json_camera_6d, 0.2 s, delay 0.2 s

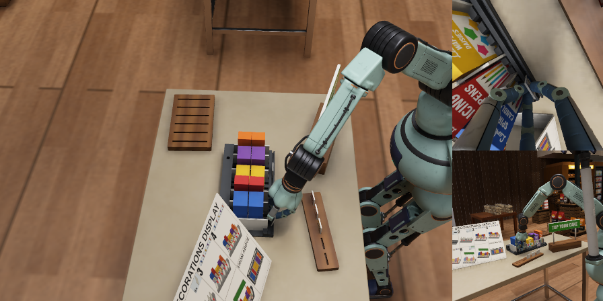R 137 182 1616, -26 60 75, 43 77 -47, 2, tips 0 -7 147, 11 6 147, -7 4 147. Base. Camera 1389, -2 -66 -75
{"arm": {"position": [0.137, 0.182, 1.616], "rotation": [0.864, -0.202, 0.461, 0.431, 0.772, -0.468], "gripper": 0.002, "thumb": [0.000, -0.007, 0.147], "index": [0.011, 0.006, 0.147], "middle": [-0.007, 0.004, 0.147]}, "base": [0.000, 0.000, 0.000]}

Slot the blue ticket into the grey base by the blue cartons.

{"arm": {"position": [0.139, 0.182, 1.616], "rotation": [0.864, -0.202, 0.461, 0.430, 0.772, -0.468], "gripper": 0.001, "thumb": [0.000, -0.007, 0.147], "index": [0.011, 0.007, 0.147], "middle": [-0.008, 0.005, 0.147]}, "base": [0.000, 0.000, 0.000]}
